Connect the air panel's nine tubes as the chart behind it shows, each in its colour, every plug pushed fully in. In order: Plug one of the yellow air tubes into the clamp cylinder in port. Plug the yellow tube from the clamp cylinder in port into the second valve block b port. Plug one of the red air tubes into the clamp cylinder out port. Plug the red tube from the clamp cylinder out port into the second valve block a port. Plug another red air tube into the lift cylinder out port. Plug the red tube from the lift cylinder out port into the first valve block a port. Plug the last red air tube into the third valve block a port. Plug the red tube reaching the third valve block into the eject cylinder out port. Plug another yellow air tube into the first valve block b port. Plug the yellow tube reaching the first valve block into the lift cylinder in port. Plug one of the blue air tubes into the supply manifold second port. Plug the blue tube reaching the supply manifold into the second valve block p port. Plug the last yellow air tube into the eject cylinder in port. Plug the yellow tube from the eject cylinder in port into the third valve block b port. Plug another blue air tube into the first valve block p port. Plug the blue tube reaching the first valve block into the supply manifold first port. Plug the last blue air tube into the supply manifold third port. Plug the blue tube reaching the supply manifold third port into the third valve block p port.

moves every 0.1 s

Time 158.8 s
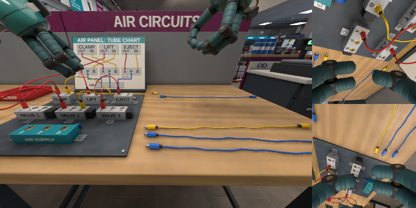C526 R526497325454588508529524407020t500481630i512518631m488518631e611444273 L452509325536585538457478588020t500519629i512482630m488482630e376448255 E500526

R547500512500495487500 L523487493490517517500
R547500511500494487500 L524487493490518518500
R547499511500495487500 L524488492490518518500
R547499511500495487500 L524488492490518517500
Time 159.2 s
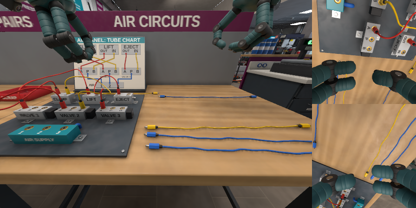C526 R550497331473596505542516411020t500481630i512518631m488518631e613443270 L463502320517597515490486599020t500519629i512482630m488482630e390444270 E500526

R547499511499495487500 L524489492490518517500
R546500511499495487500e500495498 L523490493491517517500
R546500510500495487500e500495498 L520492494492514514500
R547499510500494487500e500497499 L514494495494510510500
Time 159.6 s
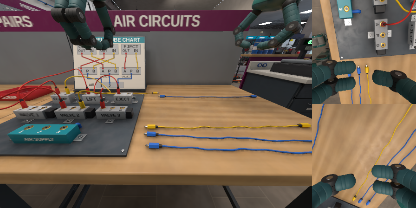C526 R568496335489599502550508414020t500481630i512518631m488518631e614441269 L471498317497600501515499599020t500519629i512482630m488482630e409439282 E500526

R546498510500495488500 L508495497497505506500
R543501510500495488500 L503500499499502502500
R534500508500496490500
R522500505500498493500
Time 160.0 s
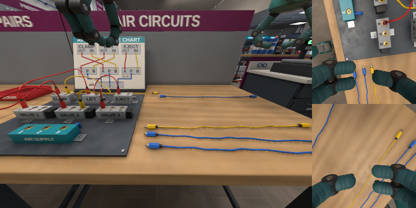C526 R590496340507600502558498419020t500481630i512518631m488518631e614441269 L474496316490599498522504597020t500519629i512482630m488482630e413438283 E500526

R511500502
R503500501500499499500
hold
hold
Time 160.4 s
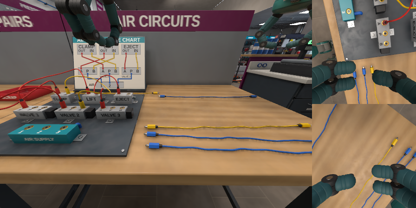C526 R593496341510599502559496419020t500481630i512518631m488518631e614441269 L474496316490599498522504597020t500519629i512482630m488482630e413438283 E500526

R500500500
hold
B500500495
B500500481
B499499463
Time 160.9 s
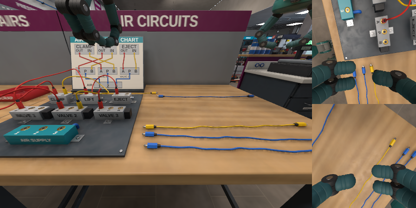C526 R593496341510599502559496419020t500481630i512518631m488518631e614441269 L474496316490600498522504598020t500519629i512482630m488482630e413438283 E500526

B498499450
B498499447
B499499455
B500500470
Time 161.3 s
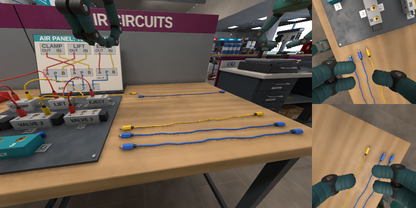C526 R593496341510599503559496419020t500481630i512518631m488518631e615441268 L474496316490599498522504597020t500519629i512482630m488482630e414438285 E500526

hold
hold
hold
hold
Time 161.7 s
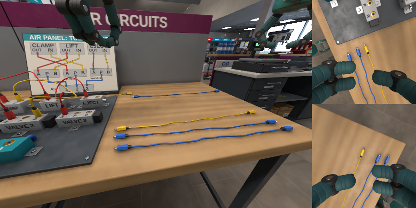C526 R593496341510599503559496419020t500481630i512518631m488518631e614441269 L474496316490599498522504598020t500519629i512482630m488482630e413438283 E500526

hold
hold
hold
R499516500502500494500 L501507501501499503500t500506500i500494500m500494500
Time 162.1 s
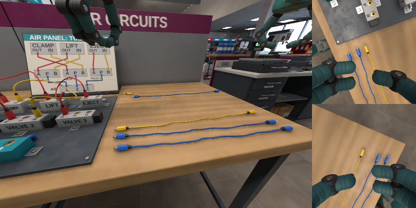C526 R593496341510599502559496419020t500481630i512518631m488518631e614441269 L474496316490599498522504598020t500519629i512482630m488482630e413438283 E500526

R498533499505501489500 L502515502503499507500t500514502i500486501m500486501
R498545499506501485500 L503520503504499509500t500517507i500479512m500478512
R499548500507501483500 L503521504504499509500t500519515i500480516m500479516
R498551499507501483500 L503522504504498510500t500514513
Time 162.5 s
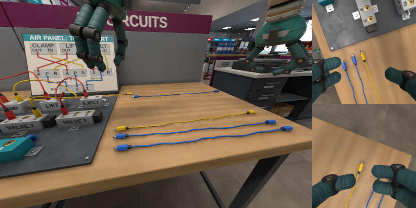C526 R592516341534593512556490418020t500481630i512518631m488518631e613445272 L475505318477597503519502598065t500540641i512458644m488458644e419440286 E500526

R497550499507501483500 L503523504504498510500i500495505
R497550499507501483500 L503522504504498510500
R498548499507501485500e481521519 L503522504504498510500t500501500
R499541500505501491500 L503523504504499510500
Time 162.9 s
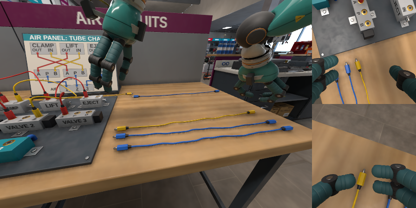C526 R592537340554582520552486416020t500481630i512518631m488518631e607454279 L476515320462592508517498599073t500545645i512456647m488455647e428443290 E500526

R499531500502500496500 L503523503504499510500
R500519499 L503522503504498510500
R501510500 L503523503504498510500
R500504500 L503523504504499510500
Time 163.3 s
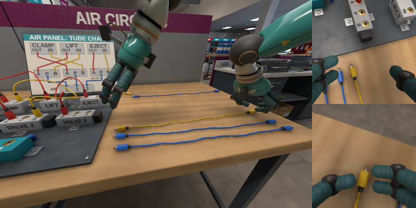C526 R592545340556580520552486416020t500481630i512518631m488518631e604460282 L477524321448584512515495599073t500545645i512456647m488455647e439449293 E500526

L503523504504499510500
L502524503504499509500
L502525503504499508500
L501526502
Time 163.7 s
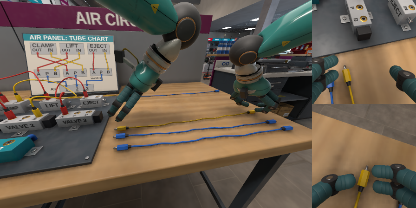C526 R592545340556580521552486416020t500481630i512518631m488518631e604460282 L478535323437576516514491599073t500545645i512456647m488455647e449456294 E500526

L500526500
L500521500500500500500
L500515500
L500509503
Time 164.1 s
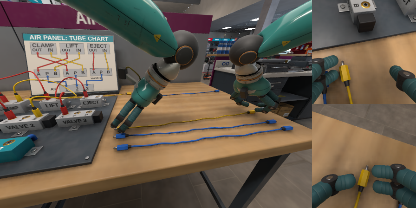C526 R592545340556580521552486416020t500481630i512518631m488518631e604460282 L478543323437576516514491599073t500545645i512456647m488455647e451463294 E500526

L499505506
L498502509
L498501511
L498501511m500501500
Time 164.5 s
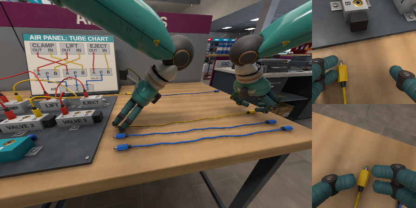C526 R592545340556580521552486416020t500481630i512518631m488518631e604460282 L477544327437576515514492599073t500545645i512456647m488454647e452464294 E500526

L498501510
L498501510
L498501509m500503500
hold
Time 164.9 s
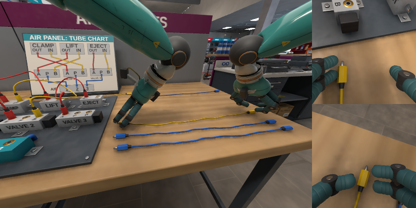C526 R592545340556580520552486416020t500481630i512518631m488518631e604460282 L476544331437576515514492599073t500545645i512456647m488454646e453465294 E500526

L499500502
Lm500503500
Lm500503500
Lm500503500
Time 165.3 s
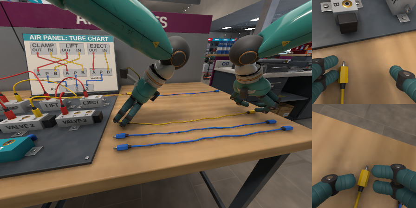C526 R592545340556580520552486416020t500481630i512518631m488518631e604460282 L476544331437576516514492599072t500545645i512456647m488456646e452465294 E500526

hold
hold
L500500499499500500500t500497498i500503497m500503497
L499501498498500499500t500492492i500511486m500510486
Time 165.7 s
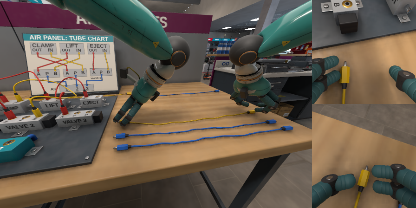C526 R592545340556580520552486416020t500481630i512518631m488518631e604460282 L476544331437576515514492599067t500543644i512459645m488460644e452465294 E500526

L499501497497500499500t500489487i500512485m500510485
L499500497497500499500t500489487i500510489m500509489
L499500497496500499500t500492492i500510496m500509496
L499500497496500499500i500510498m500510498
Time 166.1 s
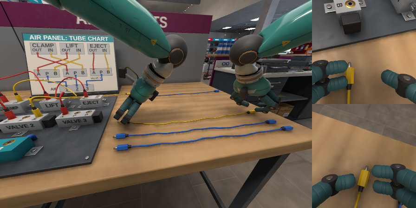C526 R592545340556580521552486416020t500481630i512518631m488518631e604460282 L476544329438578512514497599042t500531631i512472631m488472631e451465294 E500526

L499501497496500499500t500497498i500506499m500508499
L499501497496500500500t500496500i500506500m500505500
L498500497497500500500t500493500i500505500m500504500
L498500497497500499500m500503500
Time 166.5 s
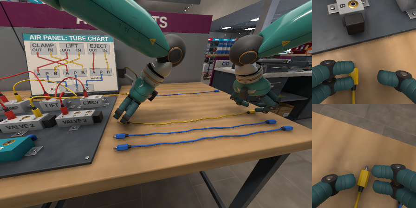C526 R592545340556580520552486416020t500481630i512518631m488518631e604460282 L475544328439579507514502599026t500524629i512481631m488480631e450465294 E500526

L498500497496500499500t500496500
L499501497496500499500t500497500
L499501497496500499500t500501500
L499500497497500499500t500498499i500503499m500504499
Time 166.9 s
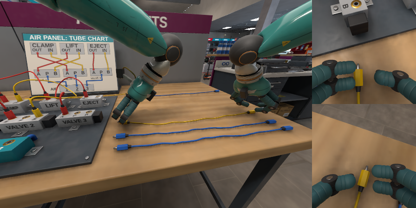C526 R592545340556580520552486416020t500481630i512518631m488518631e604460282 L474544326440580502514508599023t500522629i512482631m488482630e449466294 E500526

L499500497497500499500t500498500i500500501m500501500
L499500497496500499500t500496499i500502499m500502499
L499500497496500500500t500498500i500499500m500499500
L499500498497500500500
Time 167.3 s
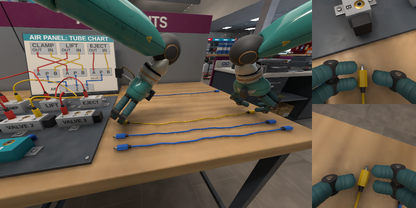C526 R592545340556580520552486416020t500481630i512518631m488518631e604460282 L474544325441580498514513598018t500519629i512484630m488484630e448466294 E500526

Lm500498501
L500500499m500499501
hold
L500500500
hold
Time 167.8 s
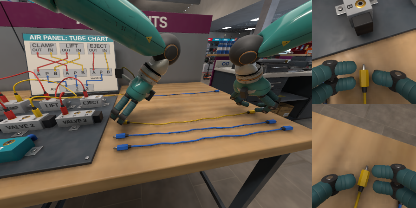C526 R592545340556580520552486416020t500481630i512518631m488518631e604460282 L474544325441581497514514598019t500519629i512483630m488482631e448466294 E500526

L501500500500504500500
L502500499500509500500
L502500499500512500500
L502500499500513500500
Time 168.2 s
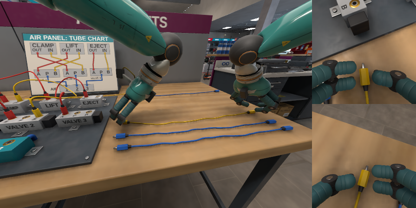C526 R592545340556580520552486416020t500481630i512518631m488518631e604460282 L475545325441581504525514596019t500519629i512483630m488482631e448465294 E500526

L502500499500512500500
L502500499500511500500
L501500500500507500500
hold
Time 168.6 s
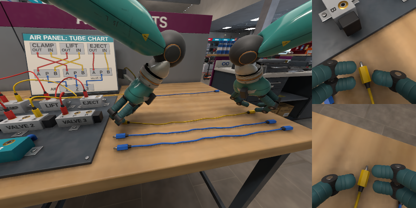C526 R592545340556580520552486416020t500481630i512518631m488518631e604460282 L475544324442580513540514591019t500519629i512483630m488482631e446463294 E500526

L500500500
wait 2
R500503500 L500503500
R500507500 L501507501
R500509500 L501508501
